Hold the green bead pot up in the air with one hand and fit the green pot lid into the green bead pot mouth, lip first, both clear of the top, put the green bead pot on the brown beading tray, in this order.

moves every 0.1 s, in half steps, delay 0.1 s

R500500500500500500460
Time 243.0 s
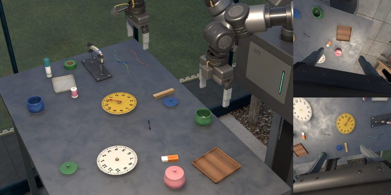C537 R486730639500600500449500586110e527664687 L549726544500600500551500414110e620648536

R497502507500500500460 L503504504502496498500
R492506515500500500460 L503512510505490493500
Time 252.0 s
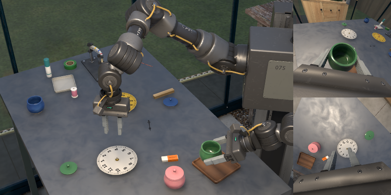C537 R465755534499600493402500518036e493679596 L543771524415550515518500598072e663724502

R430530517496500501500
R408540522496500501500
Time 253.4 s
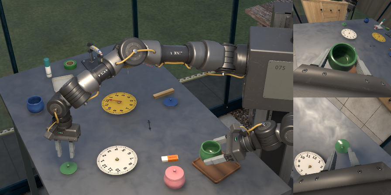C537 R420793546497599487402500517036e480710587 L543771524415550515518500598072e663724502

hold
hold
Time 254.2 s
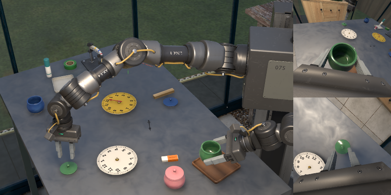C537 R421793546497599487402500518036e480710587 L543771524415550515518500598072e663724502

hold
R500512500500500500494
R500526500 L500498500
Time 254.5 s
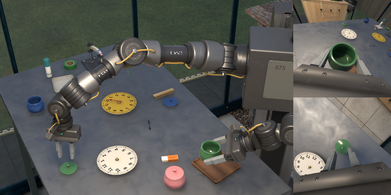C537 R421793546497599487402500518036e480710587 L543771524415550515518500598072e663724502

R500544500
R500550500
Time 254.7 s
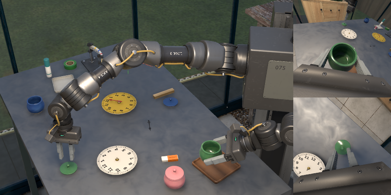C537 R421797546497599487402500518030e479713587 L543771524415550515518500598072e663724502

R500544502
R502532502498502500470
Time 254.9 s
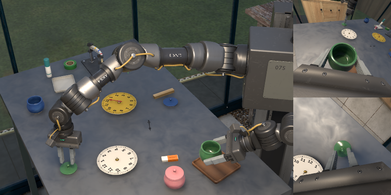C537 R420803546498599487402500518030e479716587 L543771524415550515518500598072e663724502

R502514500
hold
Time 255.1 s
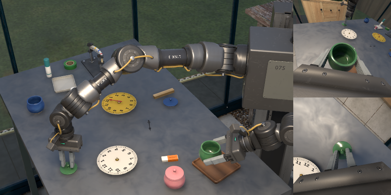C537 R421805546498599487402500518016e478717588 L543771524415550515518500598072e663724502

hold
hold
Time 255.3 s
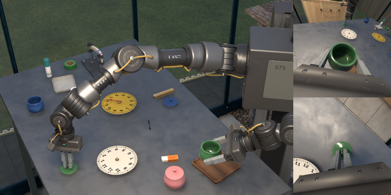C537 R421805546497599486402500518010e478717588 L543771524415550515518500598072e663724502

R502488500
R502470500
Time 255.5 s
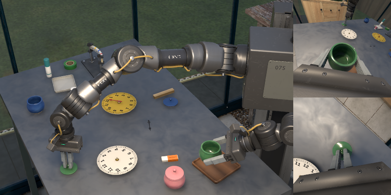C537 R421805546497599486402500518010e478717588 L543771524415550515518500598072e663724502

R500442500
R504418501500498500500
